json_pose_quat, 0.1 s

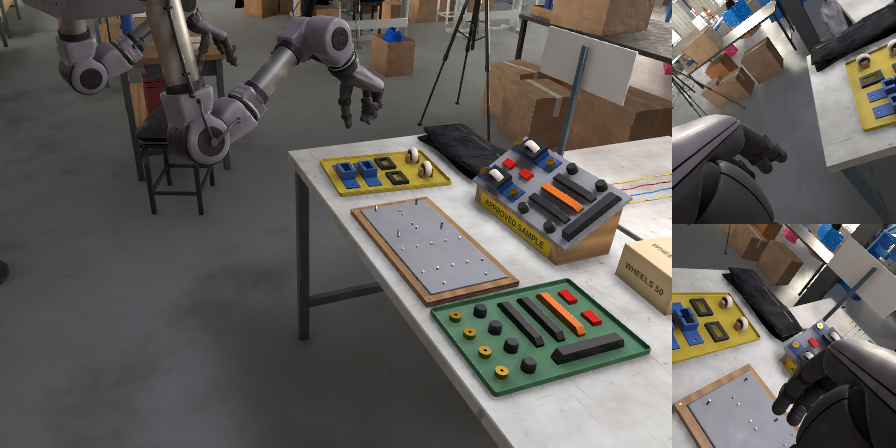R 439 -300 335, 0 0 -100, 100 0 0, 35, tips 15 22 125, 23 72 125, 5 72 125, -11 40 67, -27 37 60. L 439 300 331, 0 0 -100, -100 0 0, 96, tips 15 12 123, 26 -105 124, 5 -106 125, -16 -106 122, -40 -102 103. Base. Camera -406 -1172 773, 58 64 -50, 75 -66 2
{"right": {"position": [0.439, -0.300, 0.335], "rotation": [0.000, 0.707, 0.707, -0.001], "gripper": 0.035, "thumb": [0.015, 0.022, 0.125], "index": [0.023, 0.072, 0.125], "middle": [0.005, 0.072, 0.125], "ring": [-0.011, 0.040, 0.067], "little": [-0.027, 0.037, 0.060]}, "left": {"position": [0.439, 0.300, 0.331], "rotation": [0.000, 0.706, -0.708, 0.001], "gripper": 0.096, "thumb": [0.015, 0.012, 0.123], "index": [0.026, -0.105, 0.124], "middle": [0.005, -0.106, 0.125], "ring": [-0.016, -0.106, 0.122], "little": [-0.040, -0.102, 0.103]}, "base": [0.000, 0.000, 0.000]}

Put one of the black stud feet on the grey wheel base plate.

{"right": {"position": [0.440, -0.299, 0.335], "rotation": [0.000, 0.707, 0.707, 0.000], "index": [0.023, 0.072, 0.126], "ring": [-0.011, 0.040, 0.066]}, "left": {"position": [0.440, 0.300, 0.331], "rotation": [0.000, 0.706, -0.708, 0.000]}, "base": [-0.010, -0.057, 0.045]}
